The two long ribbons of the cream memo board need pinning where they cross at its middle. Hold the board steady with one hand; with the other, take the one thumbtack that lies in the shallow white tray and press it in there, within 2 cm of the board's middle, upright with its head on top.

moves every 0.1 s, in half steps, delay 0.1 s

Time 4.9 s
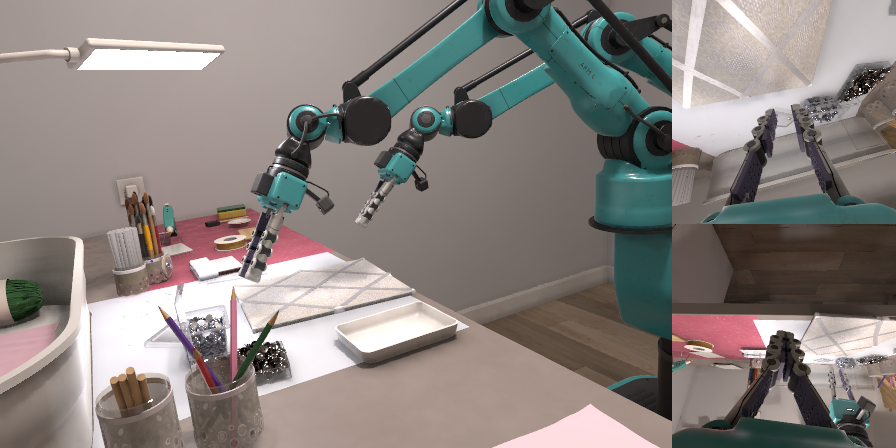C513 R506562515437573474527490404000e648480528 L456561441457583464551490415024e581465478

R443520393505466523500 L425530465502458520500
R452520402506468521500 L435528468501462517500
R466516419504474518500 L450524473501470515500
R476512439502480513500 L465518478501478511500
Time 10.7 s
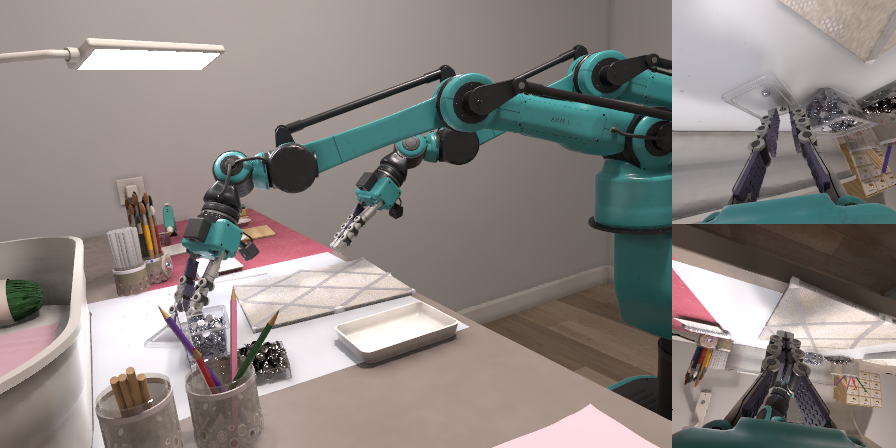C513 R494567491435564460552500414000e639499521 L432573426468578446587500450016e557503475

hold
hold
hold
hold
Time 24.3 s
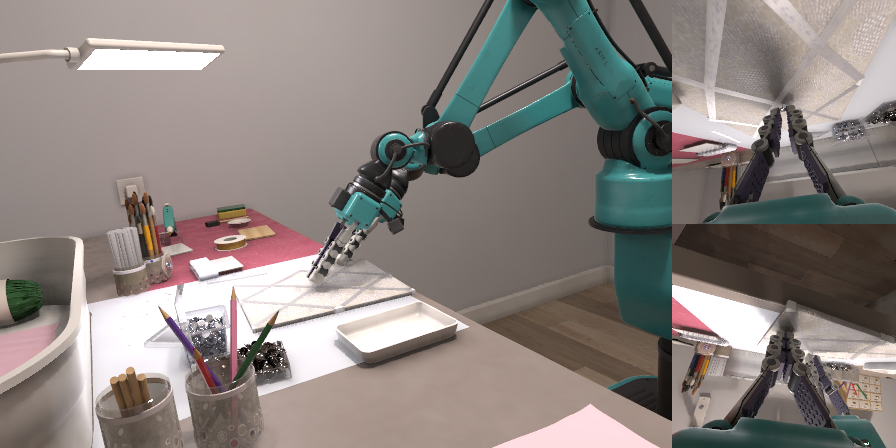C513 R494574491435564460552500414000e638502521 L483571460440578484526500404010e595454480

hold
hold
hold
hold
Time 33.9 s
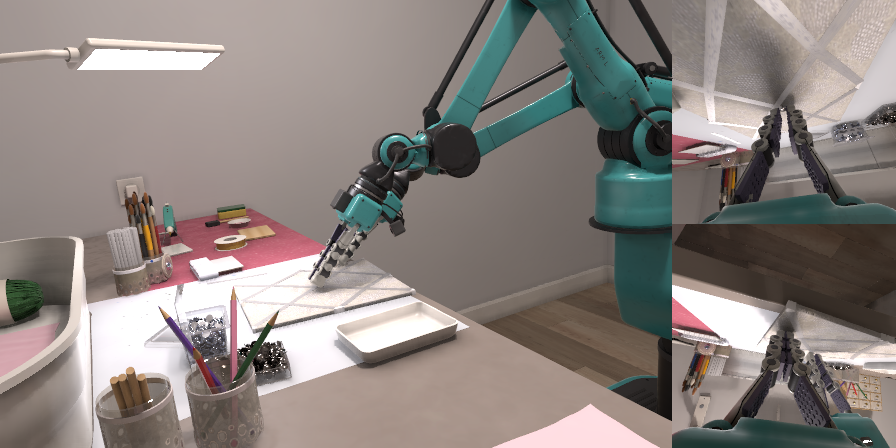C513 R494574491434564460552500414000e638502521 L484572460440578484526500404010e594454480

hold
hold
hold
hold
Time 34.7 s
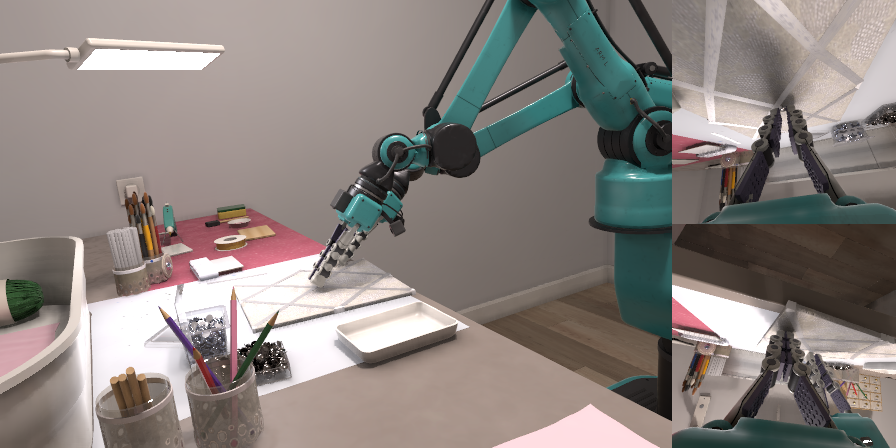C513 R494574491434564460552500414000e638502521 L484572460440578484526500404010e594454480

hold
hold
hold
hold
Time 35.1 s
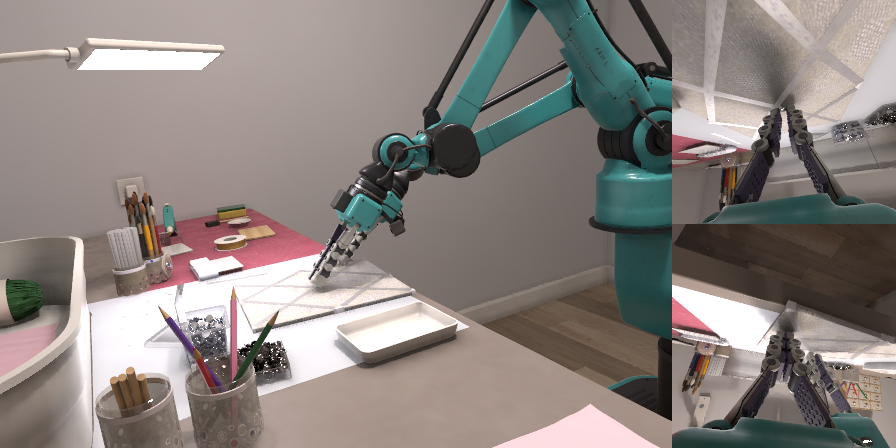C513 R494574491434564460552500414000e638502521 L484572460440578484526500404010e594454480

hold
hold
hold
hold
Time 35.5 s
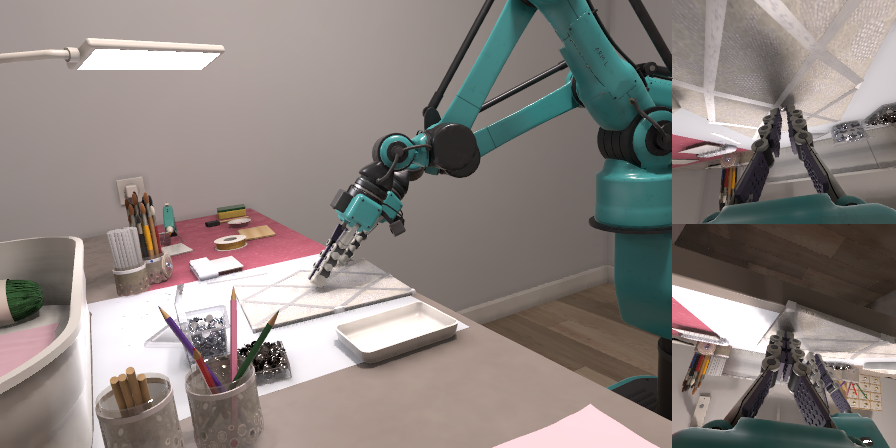C513 R494574491434564460552500414000e638502521 L484572460440578484526500404010e594454480

hold
hold
L501496498500500500505
hold
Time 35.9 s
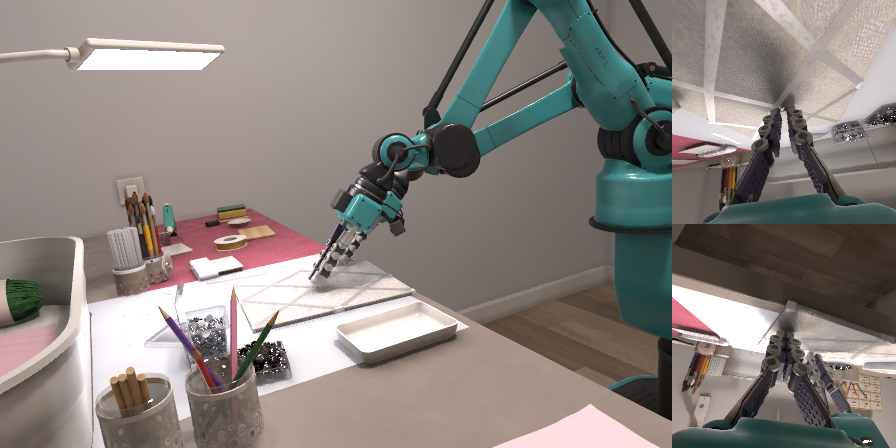C513 R494574491434564460552500414000e638502521 L484572460440578484526500404010e594454480

hold
hold
L502496501
L502492501
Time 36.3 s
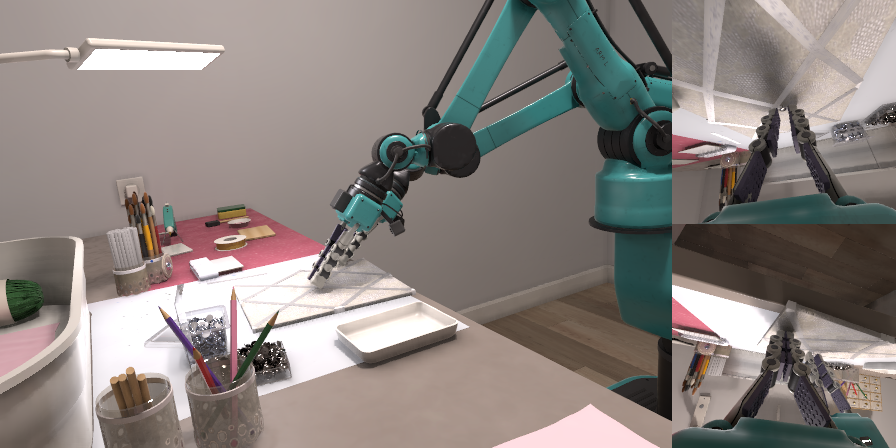C513 R494574491434564460552500414000e638502521 L484572460440578484526500404015e594454480

L502486501
L503480499
L503476499
L501478498504500489500
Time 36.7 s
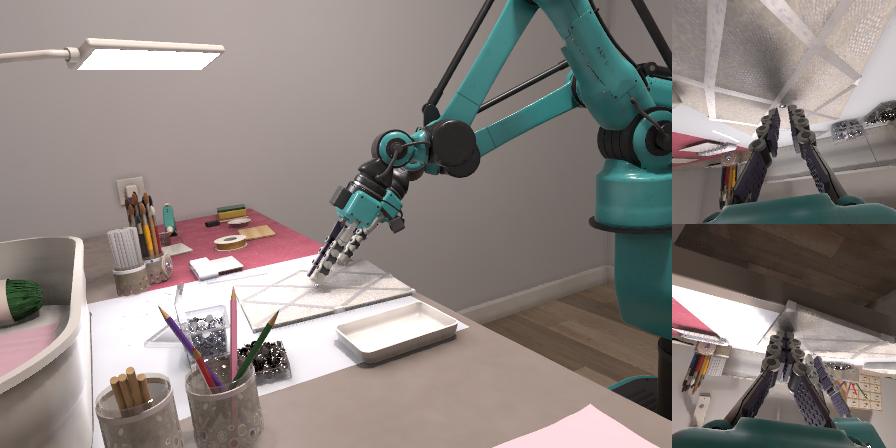C513 R494574491434564460552500414000e638502521 L484570460440578484526500404015e595454480

L498482499508500477500
L498488499510500463500
L500492500512500458500
L499496497513500454500
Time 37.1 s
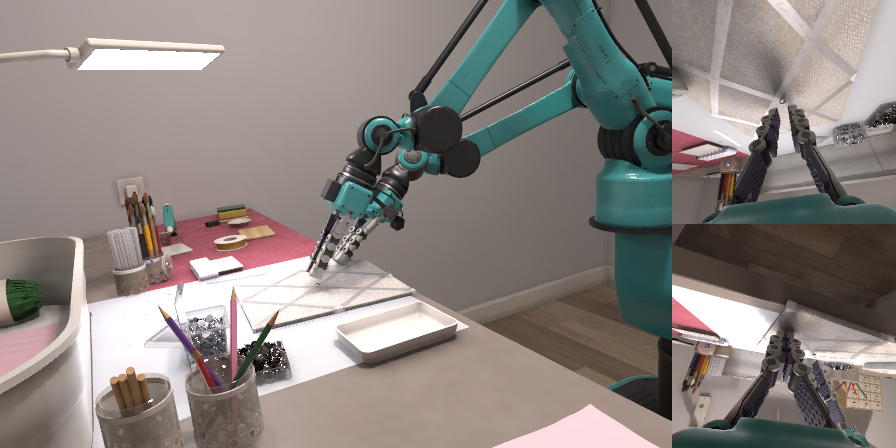C513 R494574491434564460552500414000e638502521 L483568460451586487526500404015e596453480

L499498497513500454500
L499500497513500454500
L499500497511500453500
L496504499513500454500
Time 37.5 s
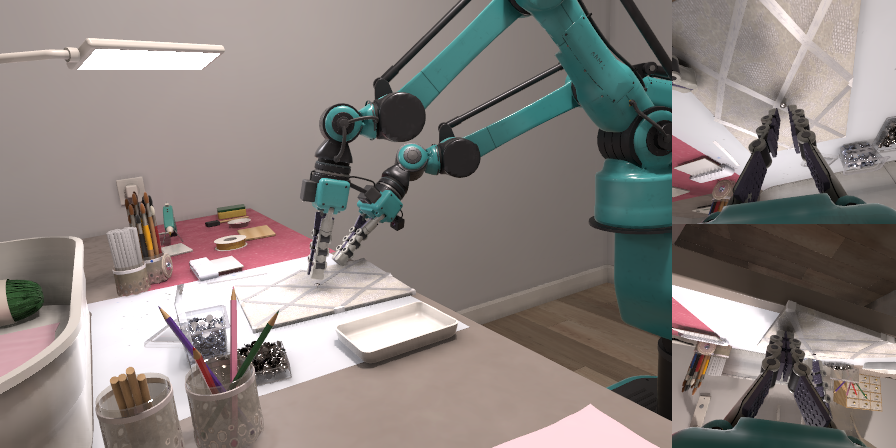C513 R494574491434564460552500414000e638502521 L483568460476597494526500404015e590457479

L496508499513500456500
L498506499508500469500
hold
L504498499502500494500
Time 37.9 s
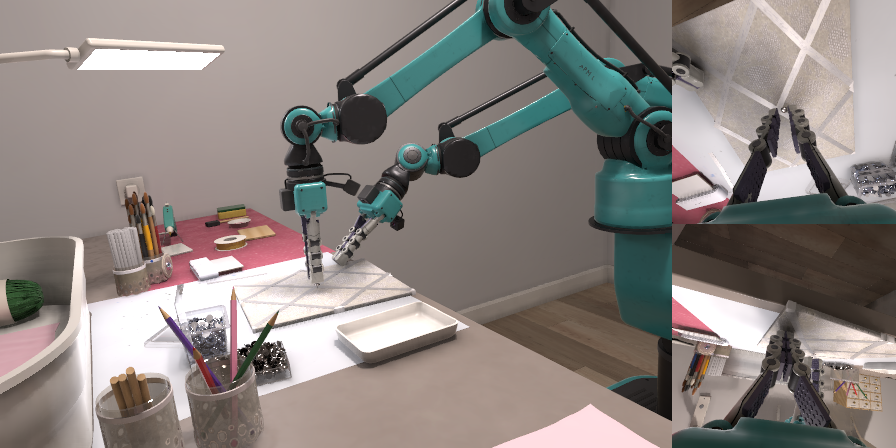C513 R494574491434564460552500414000e638502521 L482570460499600500526500404015e580466476

hold
L503496499
hold
hold
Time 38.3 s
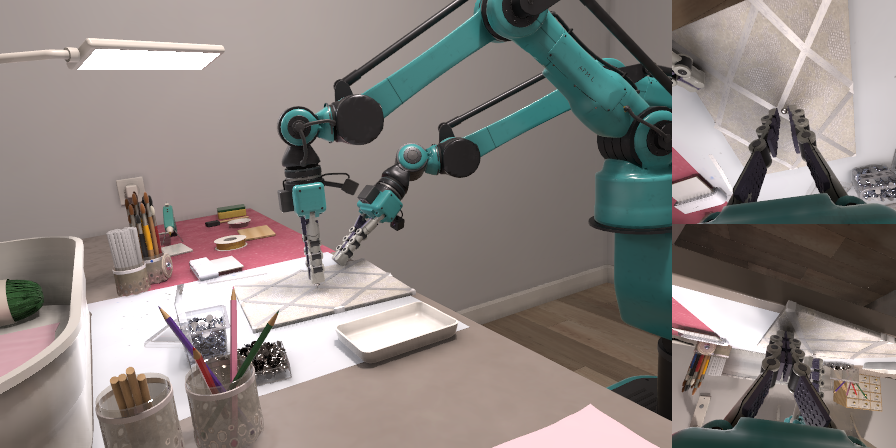C513 R494574491434564460552500414000e638502521 L482570460500600500527500404015e579467476

hold
hold
hold
hold
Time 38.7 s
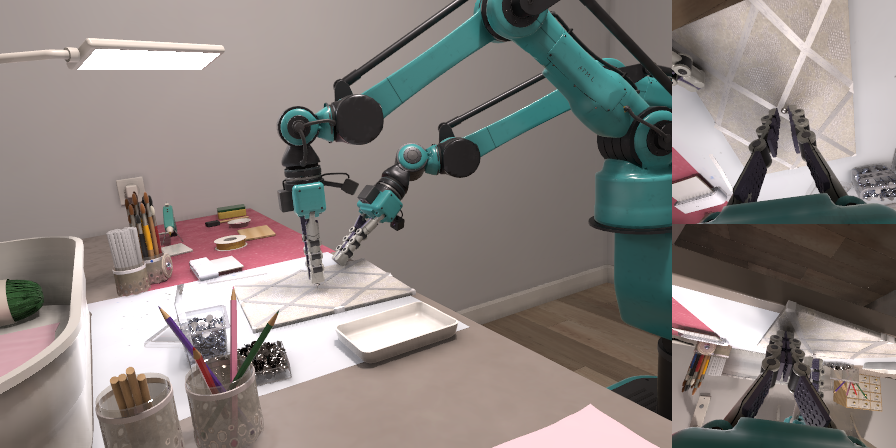C513 R494574491434564460552500414000e638502521 L482570460500600500527500404015e579467476

hold
hold
hold
hold
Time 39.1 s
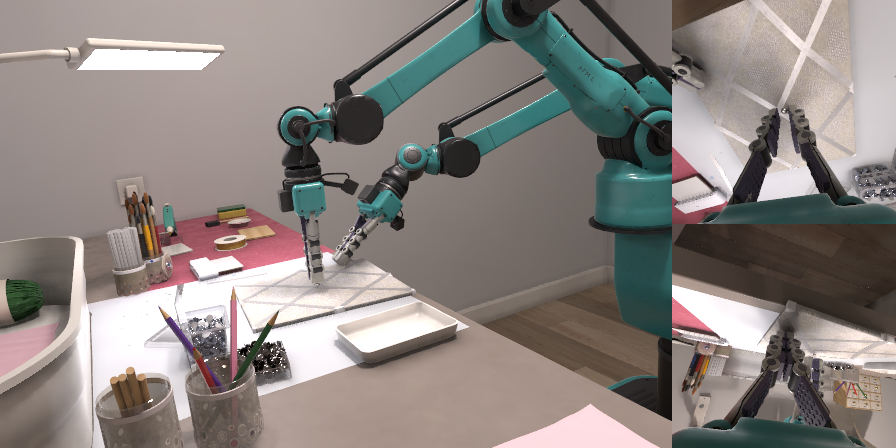C513 R494574491434564460552500414000e638502521 L482570460500600500527500404015e579467476

hold
hold
hold
hold
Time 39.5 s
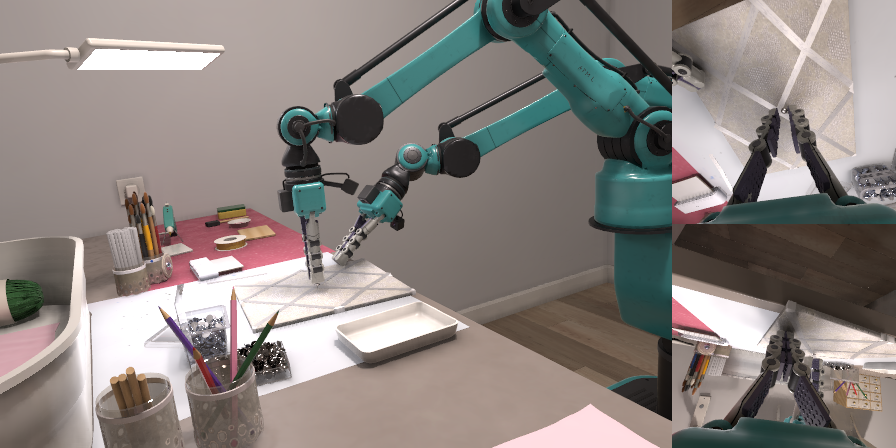C513 R494574491434564460552500414000e638502521 L482570460500600500527500404015e579467476

hold
hold
hold
hold
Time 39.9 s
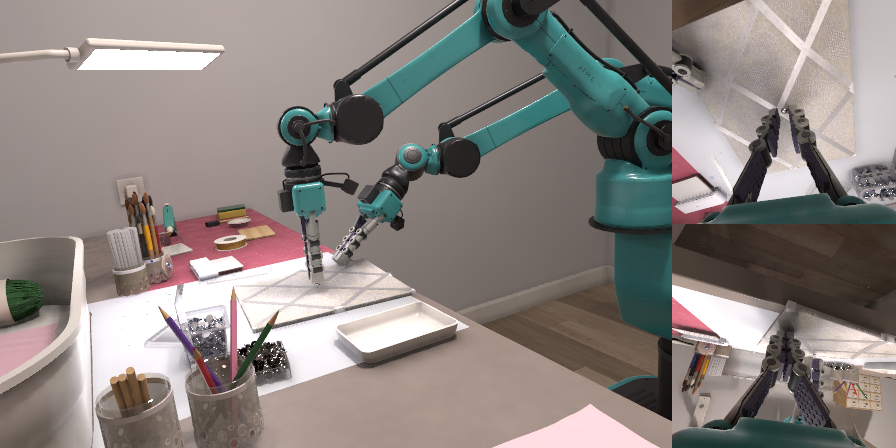C513 R494574491434564460552500414000e638502521 L482570460500600500527500404015e579467476

hold
hold
hold
hold
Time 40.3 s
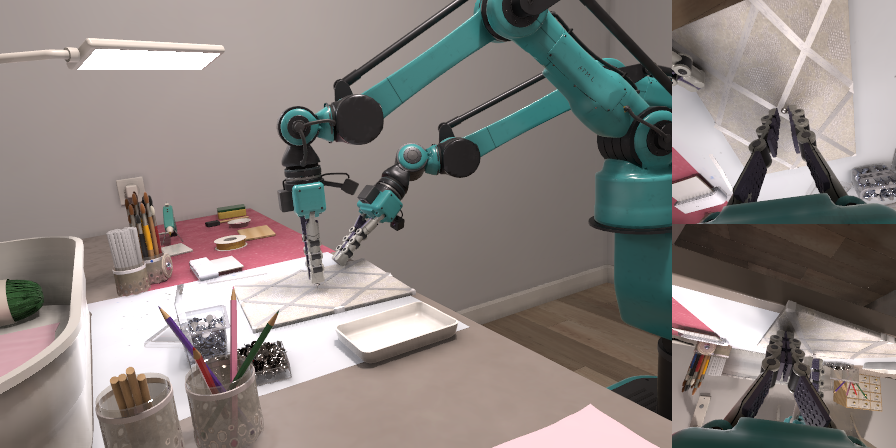C513 R494574491434564460552500414000e638502521 L482570460500600500527500404015e579467476

hold
hold
hold
hold
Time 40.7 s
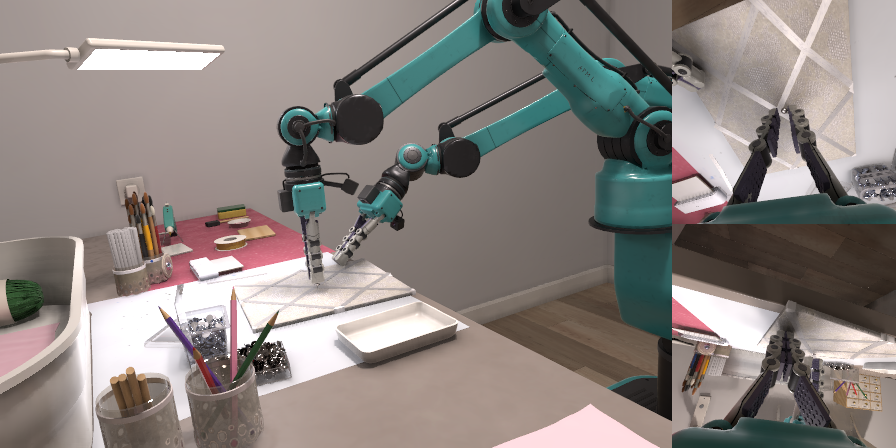C513 R494574491434564460552500414000e638502521 L482570460500600500527500404015e579467476

hold
hold
hold
hold
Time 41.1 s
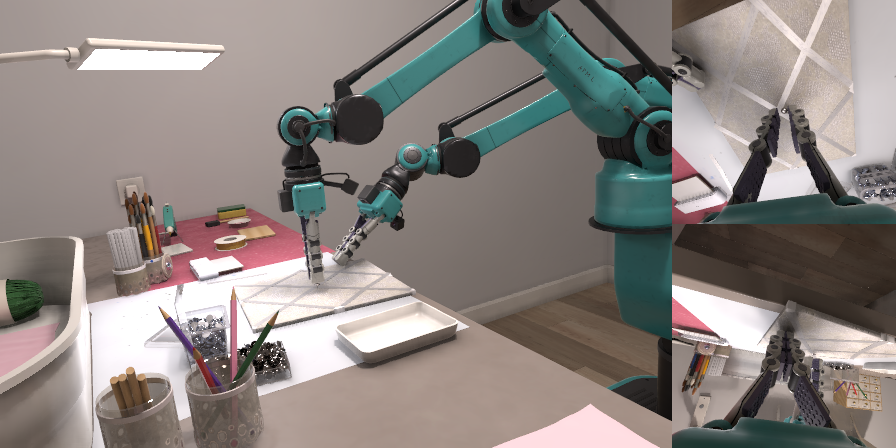C513 R494574491434564460552500414000e638502521 L482570460500600500527500404015e579467476

hold
hold
hold
hold
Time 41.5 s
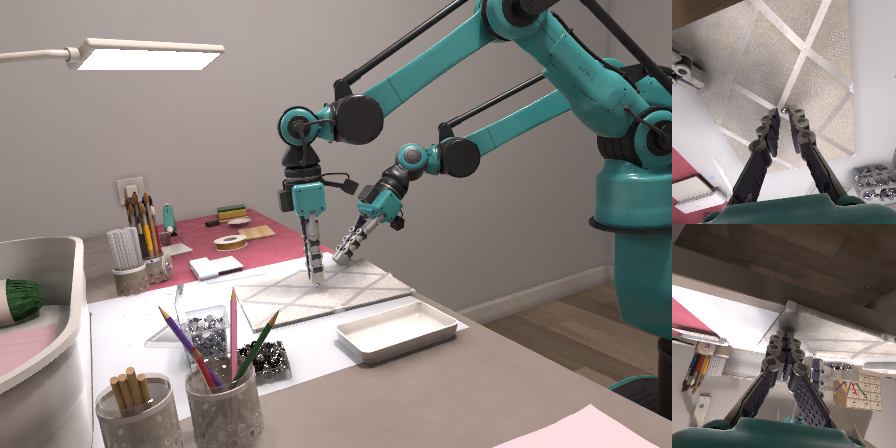C513 R494574491434564460552500414000e638502521 L482570460500600500527500404015e579467476

hold
hold
hold
hold
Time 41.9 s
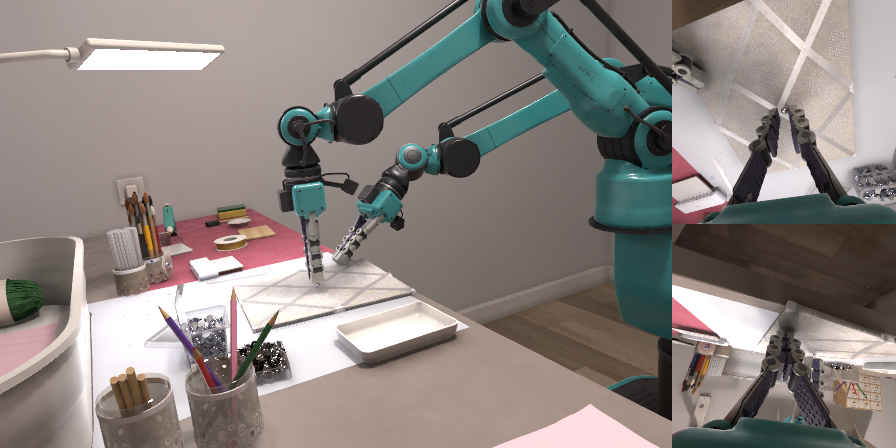C513 R494574491434564460552500414000e638502521 L482570460500600500527500404015e579467476

hold
hold
hold
hold
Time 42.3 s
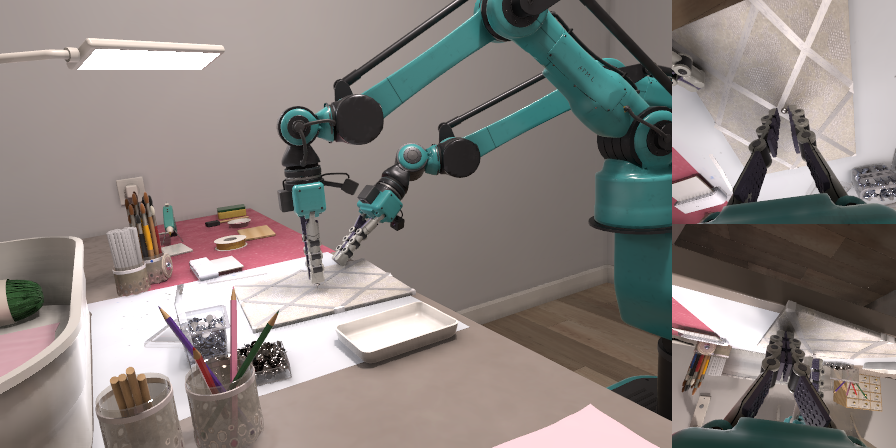C513 R494574491434564460552500414000e638502521 L482570460500600500527500404015e579467476

hold
hold
hold
hold
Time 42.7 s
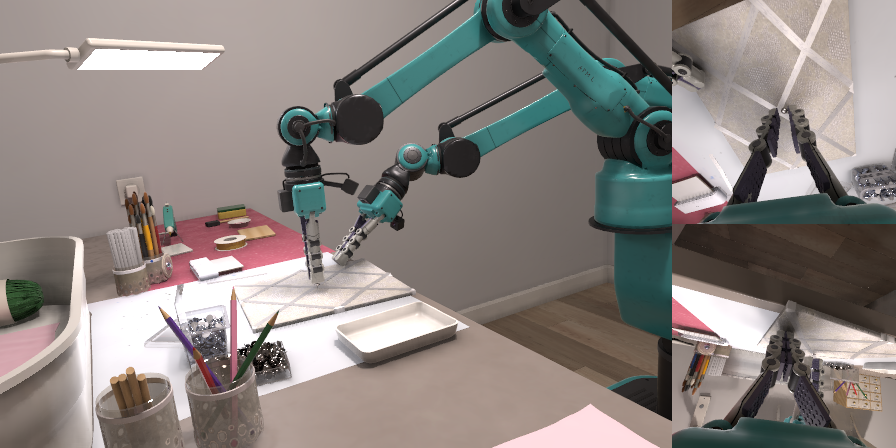C513 R494574491434564460552500414000e638502521 L482570460500600500527500404015e579467476

hold
hold
L503496499500500500485
hold
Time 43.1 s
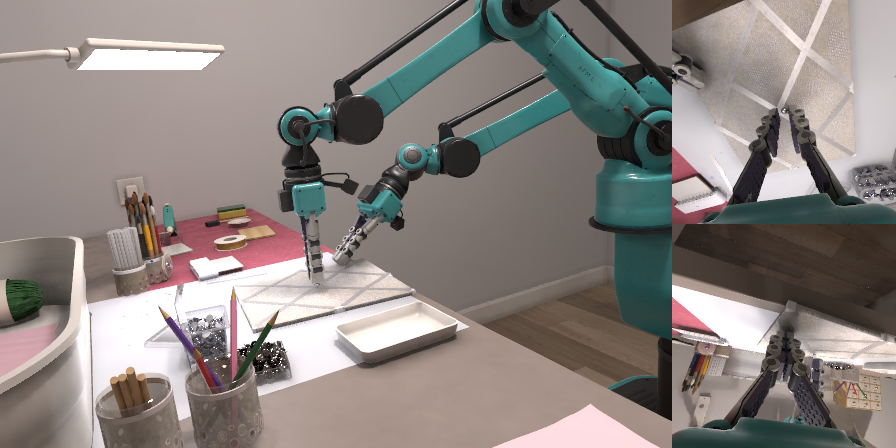C513 R494574491434564460552500414000e638502521 L482570460500600500527500404015e579467476

hold
hold
hold
L502500501
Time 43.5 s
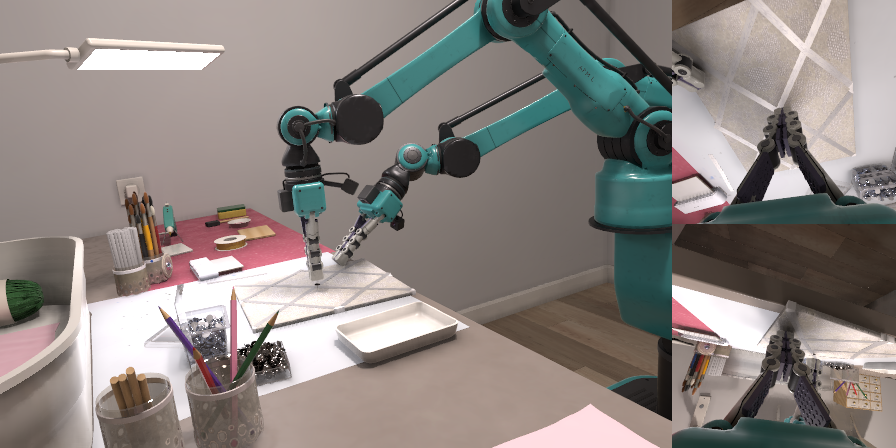C513 R494574491434564460552500414000e638502521 L482570460500600500527500404000e579467476

L502506501
L500508500
L501506498
L501504498
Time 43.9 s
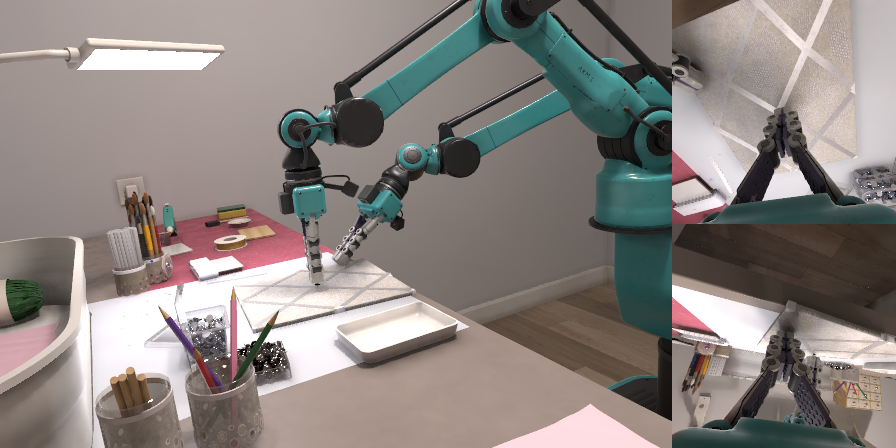C513 R494574491434564460552500414000e638502521 L482571460500600500527500404000e579467476

L503502499
L503502499
L502502501
L502504501
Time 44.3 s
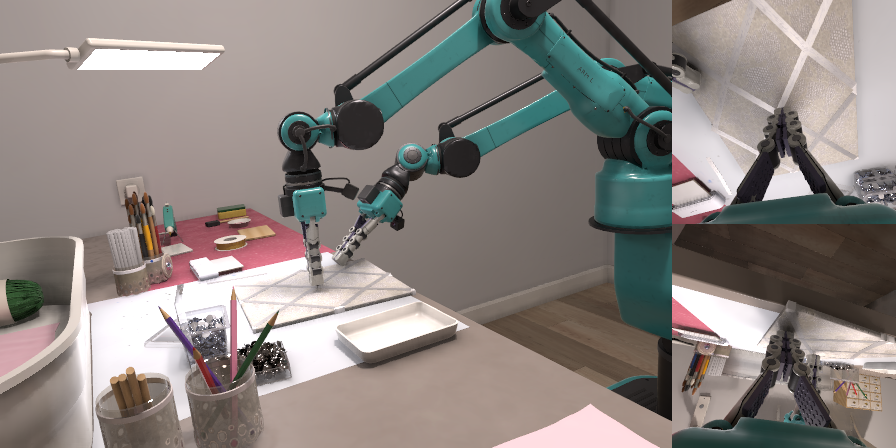C513 R494574491434564460552500414000e638502521 L482572460500600500527500404000e578468476

hold
L503506499
L503504499
hold
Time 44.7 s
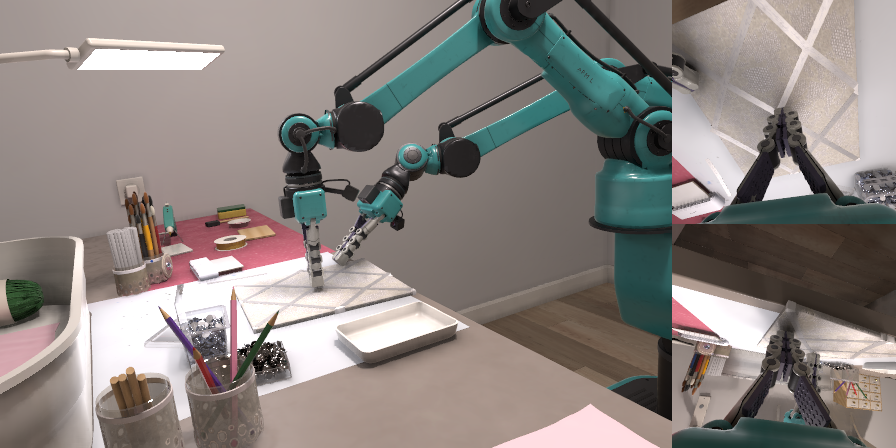C513 R494574491434564460552500414000e638502521 L482573460500600500527500404000e578468476

hold
hold
hold
hold
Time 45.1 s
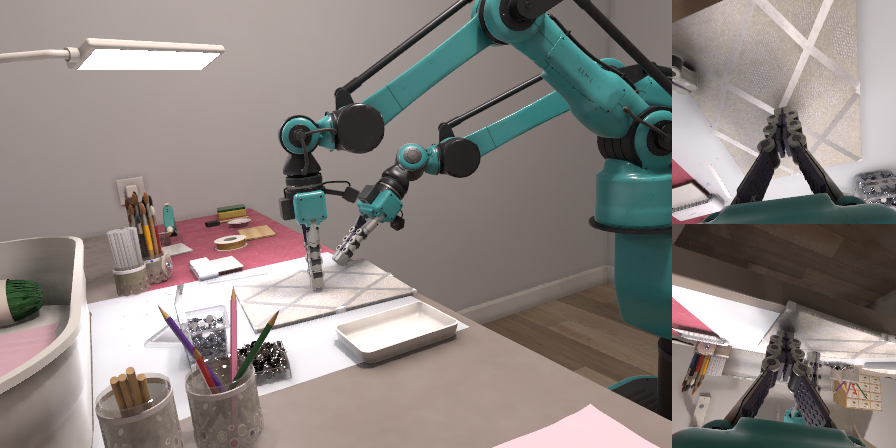C513 R494574491434564460552500414000e638502521 L482573460500600500527500404000e578468476

hold
hold
hold
hold
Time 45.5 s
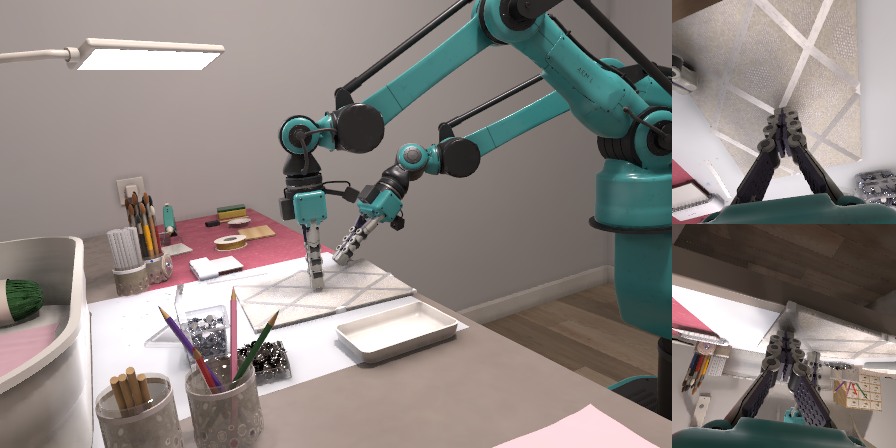C513 R494574491434564460552500414000e638502521 L482573460500600500527500404000e578468476

hold
hold
hold
hold
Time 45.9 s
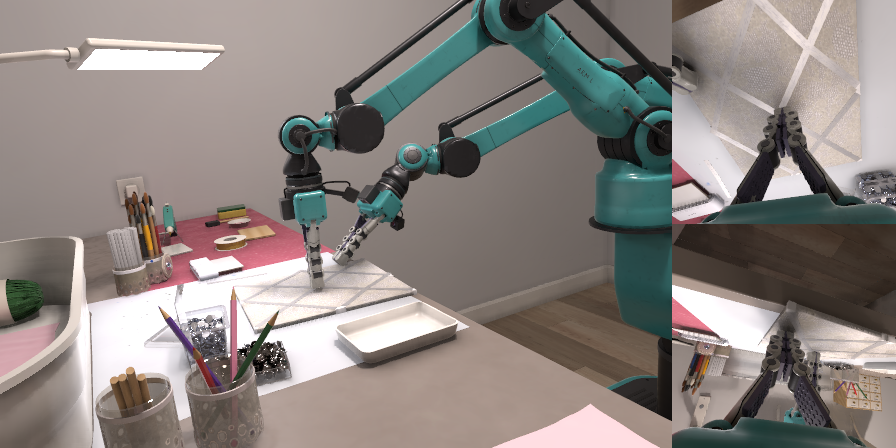C513 R494574491435564460552500414000e638502521 L482573460500600500527500404000e578468476

L500500500
hold
L500502500
hold
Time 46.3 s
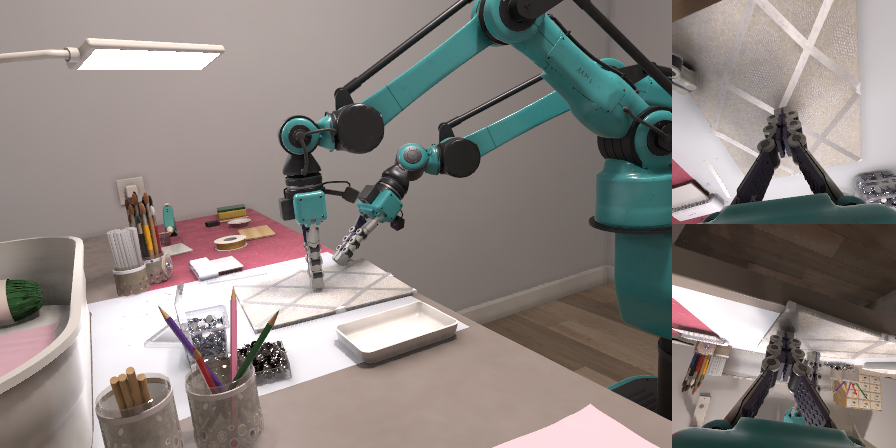C513 R494574491434564460552500414000e638502521 L482573460500600500527500404000e578468476

hold
L503500499
hold
hold
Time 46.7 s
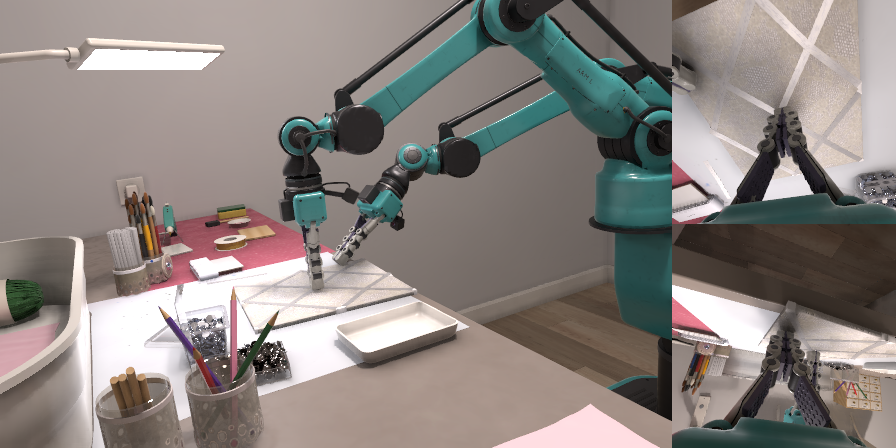C513 R494574491435564460552500414000e638502521 L482574460500600500527500404000e577468476

L503494499
L502488501
L502480501
L504470499500500500540
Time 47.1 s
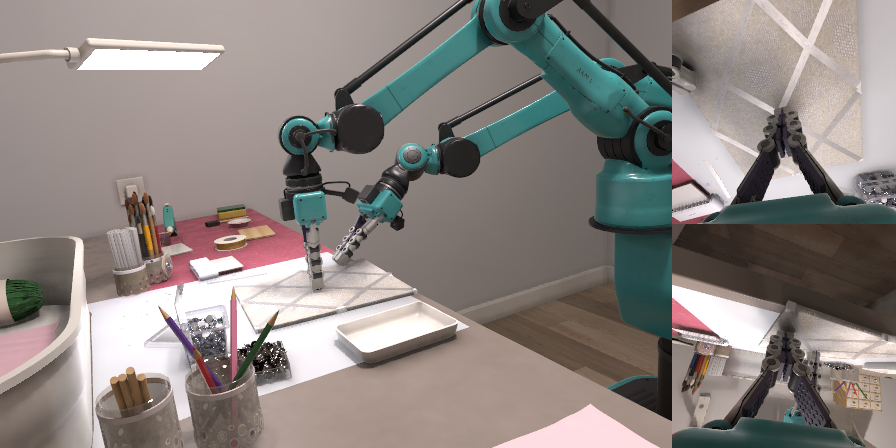C513 R494574491435564460552500414000e638502521 L482573460500600500527500404000e578468476

L509458499
L515448501
L523436501
L531432502
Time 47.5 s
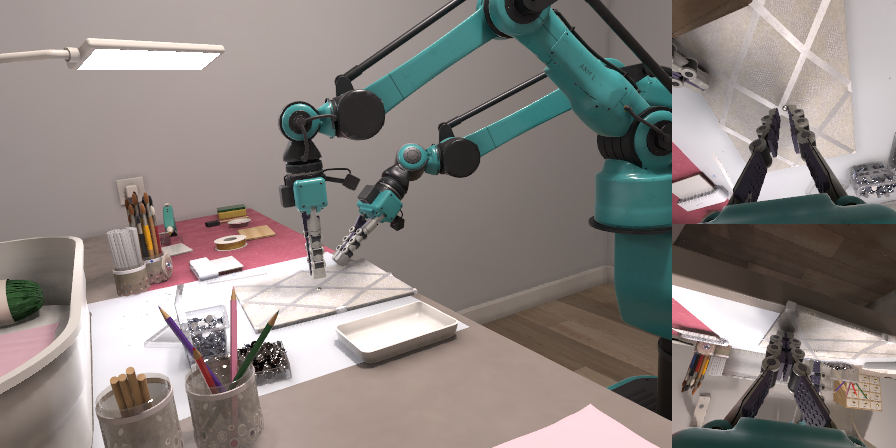C513 R494574491435564460552500414000e638502521 L484567460500600500526500404026e580466476

L532438500
L527452501
L519470500
hold
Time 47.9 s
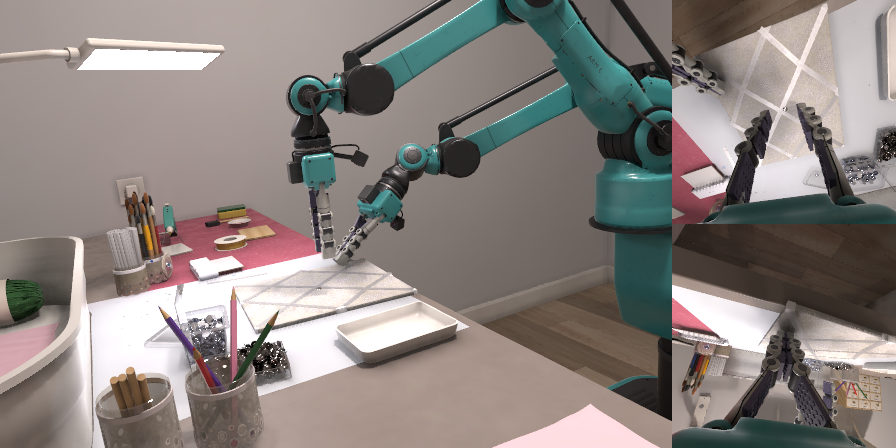C513 R494574491435564460552500414000e638502521 L488558460500600500526500404040e587460477

hold
hold
hold
hold
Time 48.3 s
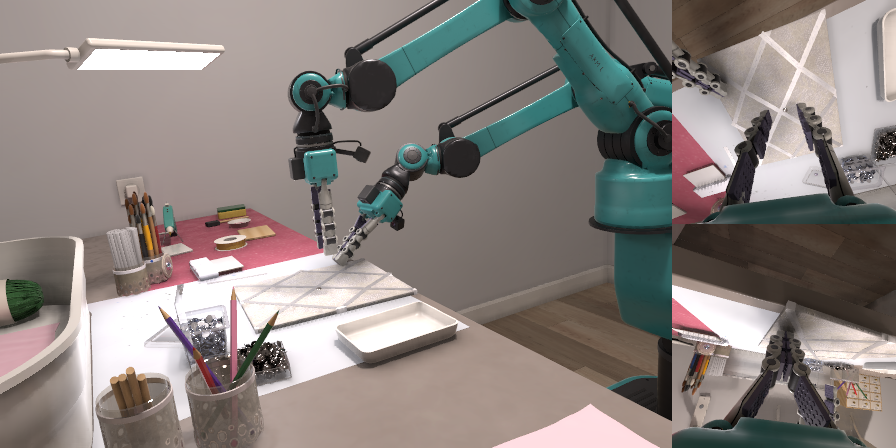C513 R494574491435564460552500414000e638502521 L489557460500600500526500404040e588459477

hold
hold
hold
hold
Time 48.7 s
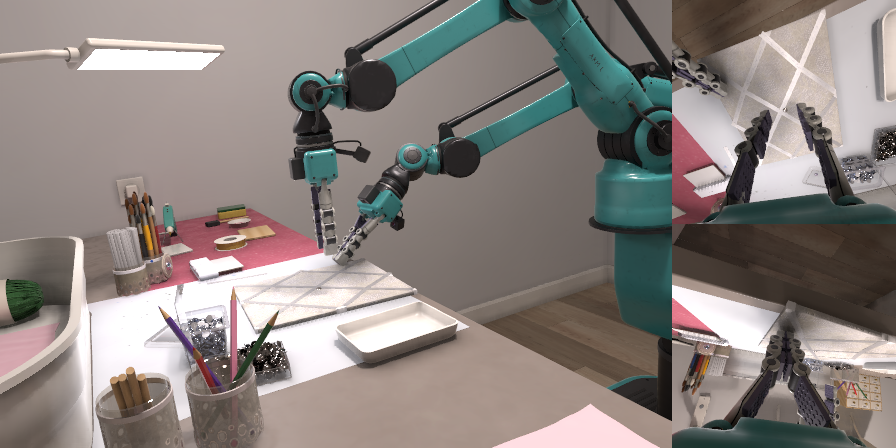C513 R494574491435564460552500414000e638502521 L489557460500600500527500404040e588459477

hold
hold
hold
hold
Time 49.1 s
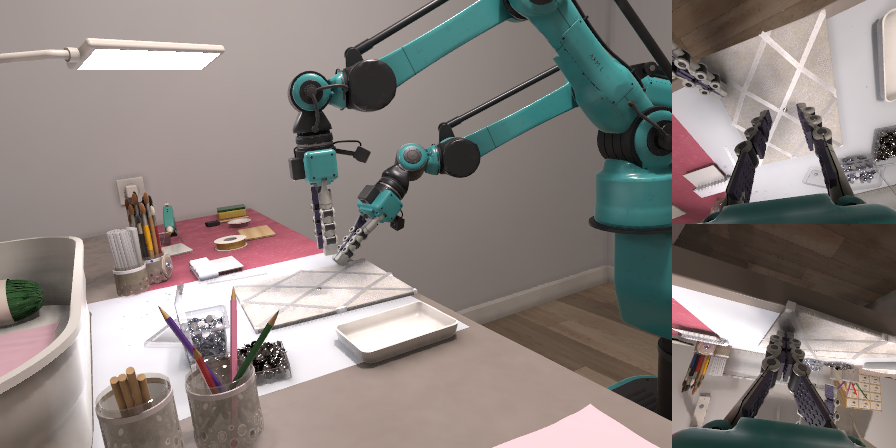C513 R494574491435564460552500414000e638502521 L489557460500600500526500404040e588459477

hold
hold
hold
hold
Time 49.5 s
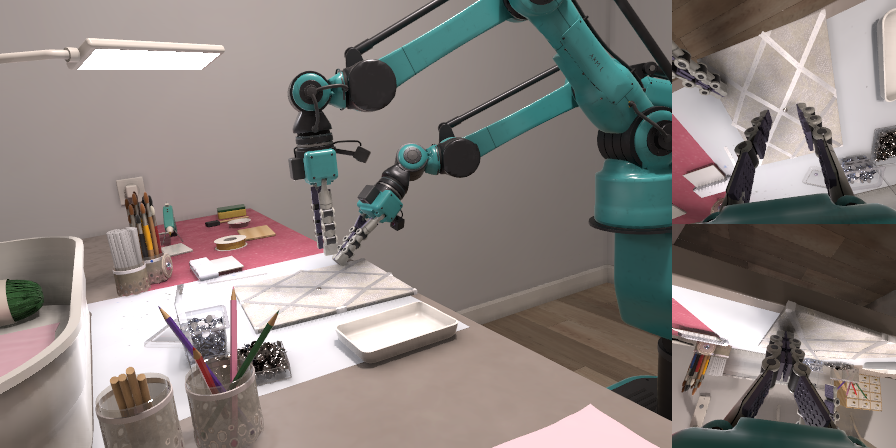C513 R494574491435564460552500414000e638502521 L489557460500600500526500404040e588459477

hold
hold
hold
hold
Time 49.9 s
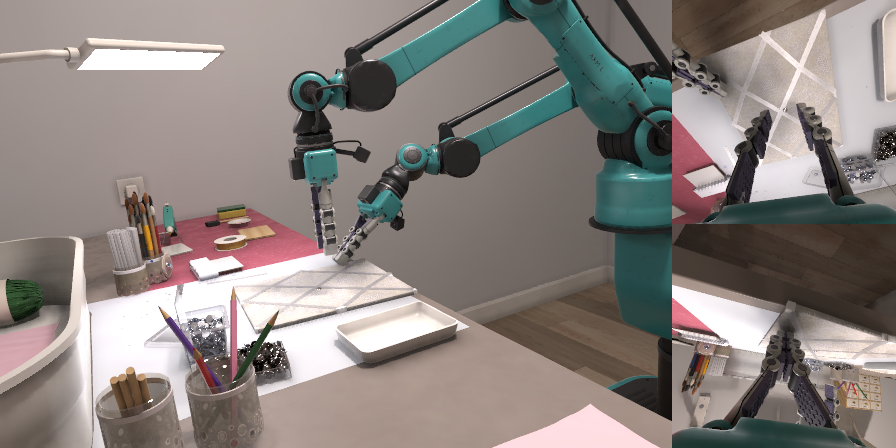C513 R494574491435564460552500414000e638502521 L489557460500600500527500404040e588459477

hold
hold
hold
hold
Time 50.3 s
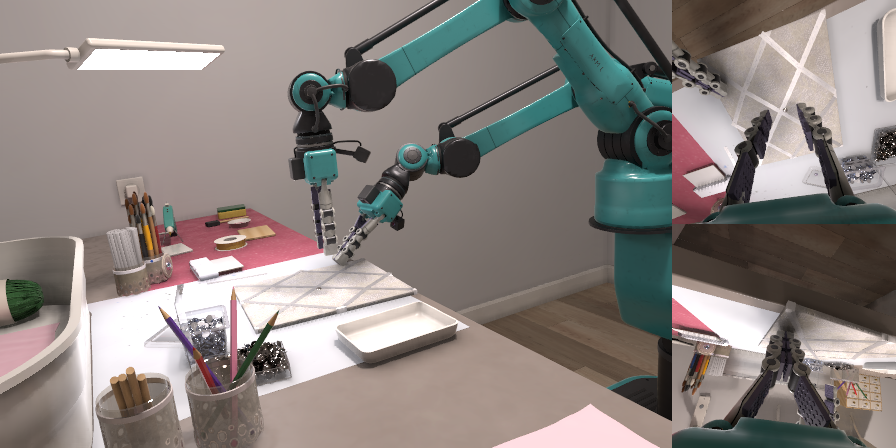C513 R494574491435564460552500414000e638502521 L489557460500600500527500404040e588459477

hold
hold
hold
hold
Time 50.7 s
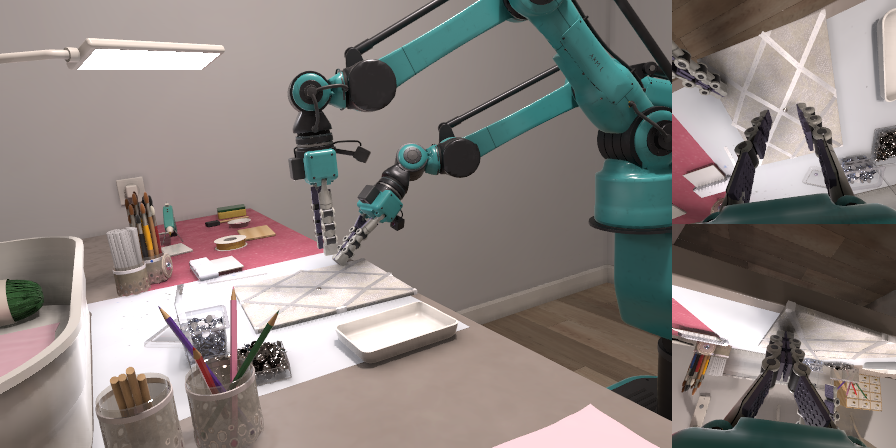C513 R494574491435564460552500414000e638502521 L489557460500600500527500404040e588459477

hold
hold
hold
hold
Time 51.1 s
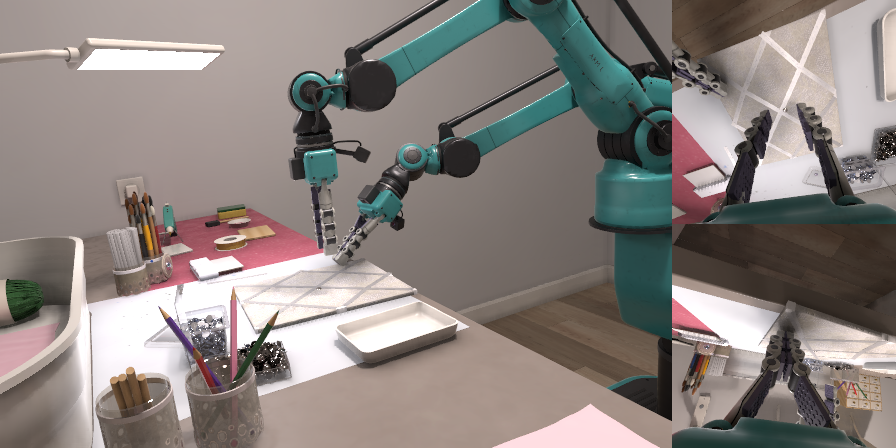C513 R494574491435564460552500414000e638502521 L489557460500600500527500404040e588459477

hold
hold
hold
hold
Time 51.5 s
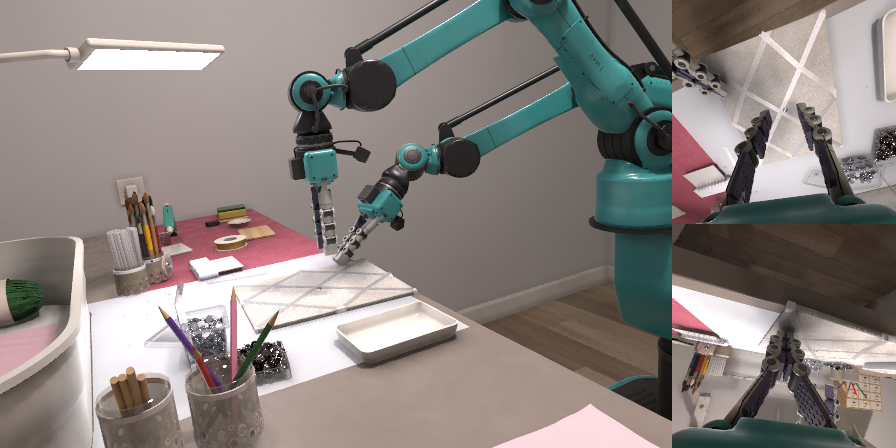C513 R494574491435564460552500414000e638502521 L489557460500600500527500404040e588459477

hold
hold
hold
hold
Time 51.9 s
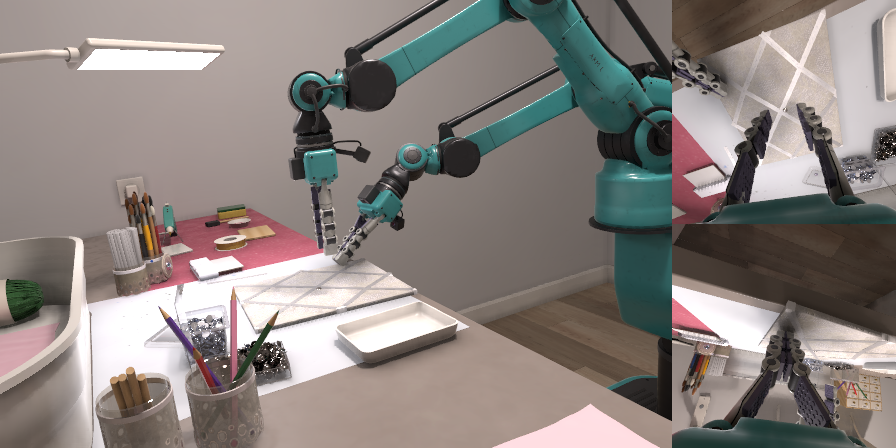C513 R494574491435564460552500414000e638502521 L489557460500600500527500404040e588459477

hold
hold
hold
hold
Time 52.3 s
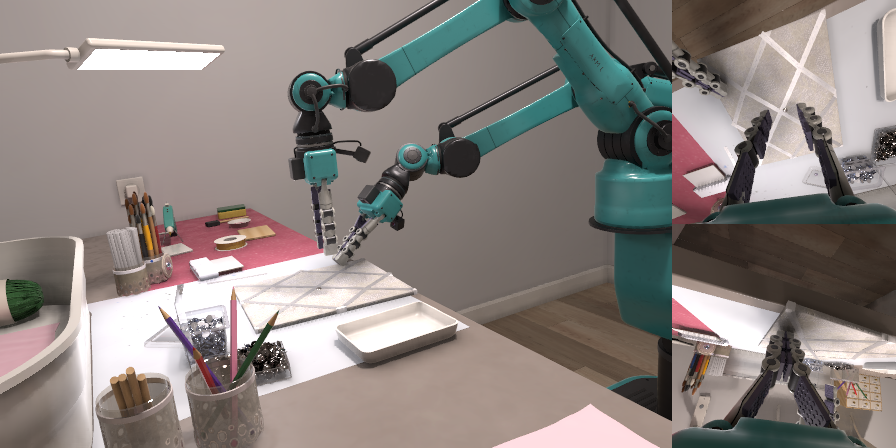C513 R494574491435564460552500414000e638502521 L489557460500600500527500404040e588459477

hold
hold
hold
hold
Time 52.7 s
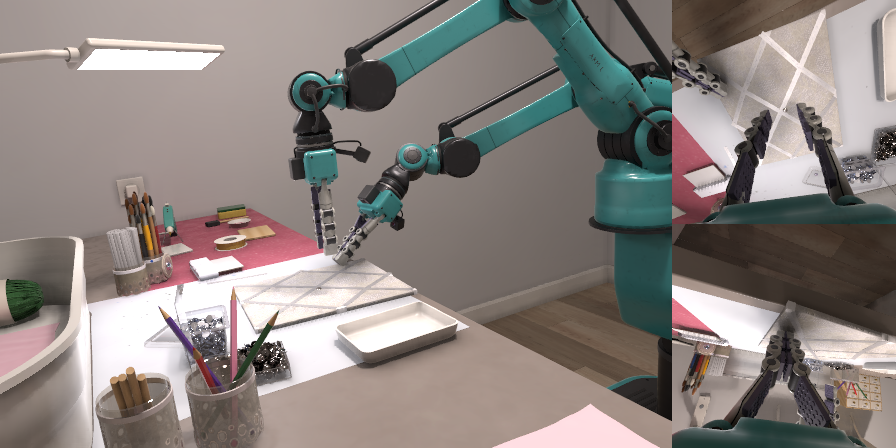C513 R494574491435564460552500414000e638502521 L489557460500600500527500404040e588459477

R500494500
R502488501
R502480501
R505468504502500501540
